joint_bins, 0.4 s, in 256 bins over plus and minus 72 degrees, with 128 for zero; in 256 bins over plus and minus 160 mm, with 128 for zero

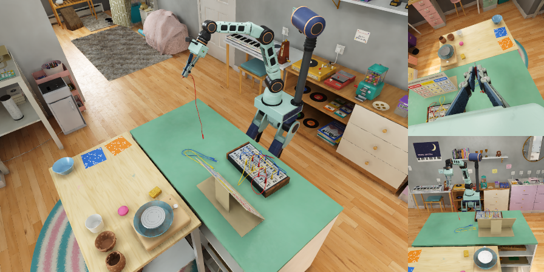R joints 28 12 10 66 11 63 -19, 627 -157 580, 65 -1 -76, -2 -100 -1, 8. Torso joints 345. Base. Camera 1296 1012 1342, -40 -61 -68, -81 59 -6

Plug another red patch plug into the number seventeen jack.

123 130 125 140 117 127 141 0 128 128 128 128
